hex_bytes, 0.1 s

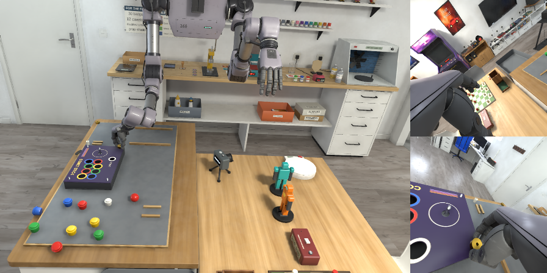R -365 772 1252, 0 100 0, -76 0 65, 20, tips 15 29 125, 22 65 126, 5 64 125, -12 43 56, -28 40 51. L 238 361 1063, 0 100 0, -1 0 100, 96, tips 15 12 123, 26 -105 124, 5 -106 125, -16 -106 122, -40 -102 103. Base. Camera 1723, 3 48 87, 100 -7 0

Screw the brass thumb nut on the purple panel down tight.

80180280580A807590C5680080080080180C804800810805800800800800800800800800800800800800000800800800800800800800800800800800800800800800800800800
